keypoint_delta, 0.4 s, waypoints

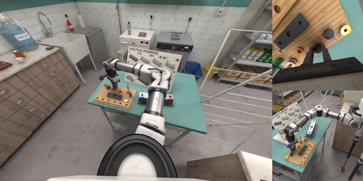R -179 556 537, 0 100 0, -75 0 66, 26. Camera 1466, 0 75 66, 100 0 0

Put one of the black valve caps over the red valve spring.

R511457498480500517519500481
